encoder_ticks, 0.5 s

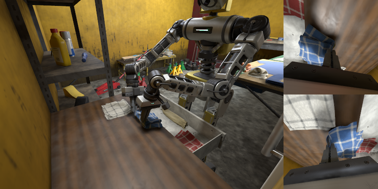R joints 48 12 -52 69 52 -74 -52, 540 -14 872, 17 35 -92, -98 0 -18, 3. L joints 36 2 -25 75 21 -93 -65, 537 75 871, 19 -18 -97, 98 1 19, 4. Torso joints 483. Base. Camera 809 517 1269, -45 -76 -46, -85 52 -2
2599,2180,1452,2837,2636,1200,1462,3,2457,2066,1769,2897,2285,992,1304,4,483,0,0,2048

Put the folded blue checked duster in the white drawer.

2599,2180,1452,2837,2636,1200,1462,18,2457,2067,1769,2898,2285,992,1305,0,483,0,0,2048
